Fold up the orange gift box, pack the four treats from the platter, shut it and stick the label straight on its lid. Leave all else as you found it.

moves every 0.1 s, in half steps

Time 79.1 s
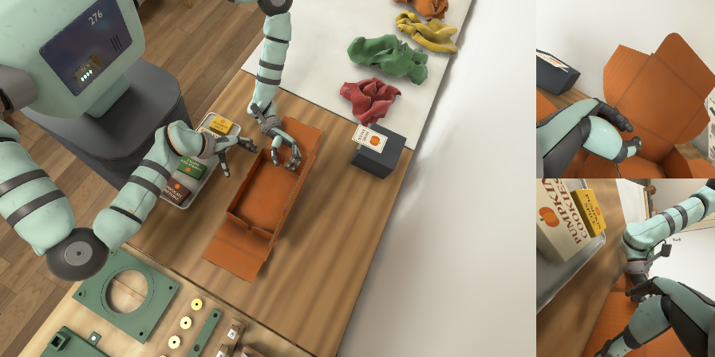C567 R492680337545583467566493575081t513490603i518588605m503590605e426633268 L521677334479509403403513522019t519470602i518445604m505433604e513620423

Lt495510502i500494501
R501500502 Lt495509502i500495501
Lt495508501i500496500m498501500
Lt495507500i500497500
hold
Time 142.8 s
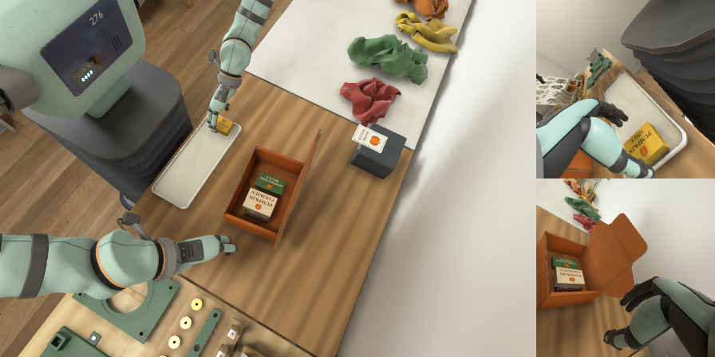C567 R483645271514599503596485523040t513513605i518565605m503565605e399558260 L476681374500600500542500591069t513502605i518421606m503420606e512582434

L499498498
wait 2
L498496501
hold
L498498501500502500500t500498500i500502500m500502500
L499504503500504500500t500496500i500504500m500504500
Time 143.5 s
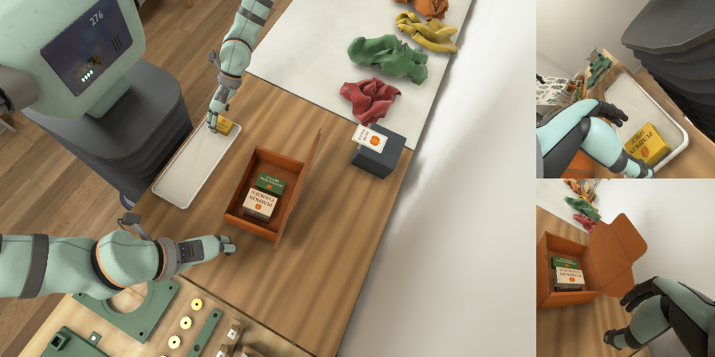C567 R483645271514599503596485523040t513513605i518565605m503565605e399558260 L476681373500600500542500591068t513501605i518421606m503420606e512581433

L499510503500506500500t500496500i500504500m500504500
L499510503t500496500i500504500m500505500
L499512503t500496500i500504500m500505500
L498518501t500496500i500504500m500505500
L498524501t500496500i500504500m500505500
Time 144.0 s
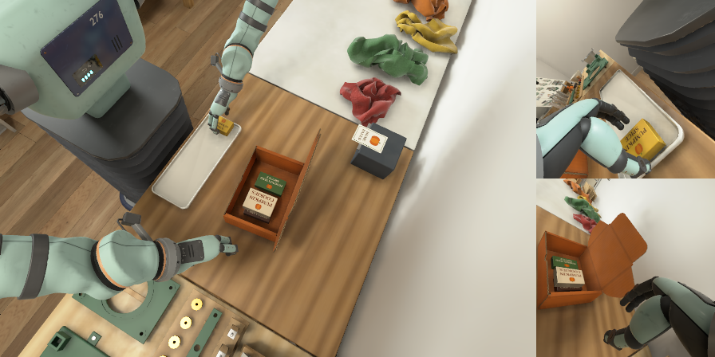C567 R483645271514599503596485523040t513513605i518565605m503565605e399558260 L476685373500600500545500589055t513495605i518427605m503428606e513585432

L501520502t500496500i500504500m500505500
L499512503t500496500i500504500m500505500
L498506501t500496500i500505500m500505500
Lt500496500i500505500m500506500
Lt500496500i500505500m500506500
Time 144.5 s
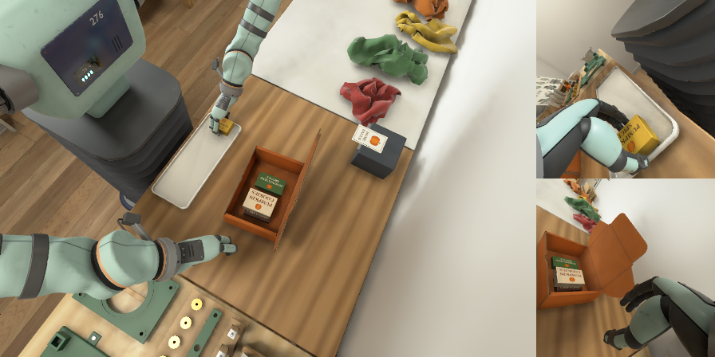C567 R483645271514599503596485523040t513513605i518565605m503565605e399558260 L476689373500600500545500589043t513491605i518434605m503435606e514589432

Lt500496500i500505500m500506500
Lt500501500i500505500m500500499
Lt500497500i500502500m500502499
Lt500492499i500503499m500503499
Lt501487499i500505499m500505499
Li500506499
